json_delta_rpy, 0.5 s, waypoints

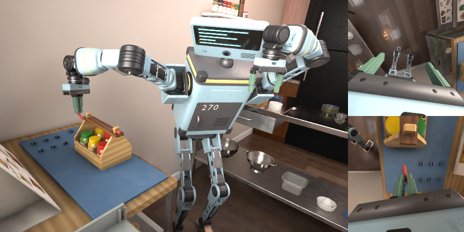R 110 -703 149, 21 4 -98, 73 -68 13, 9. L 405 29 332, 0 0 -100, 0 -100 0, 110. Base. Camera 1183 -574 529, -90 27 -35, 26 96 8

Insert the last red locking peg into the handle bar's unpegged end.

{"right": {"position": {"x": 25.7, "y": 14.6, "z": 26.6}, "rotation": {"roll": 17.5, "pitch": -11.3, "yaw": -9.5}, "grip": 0.00}, "left": {"position": {"x": -0.2, "y": -0.1, "z": 0.1}}, "base": {"forward": 0.2, "left": -0.5, "turn_left": 0.0}}
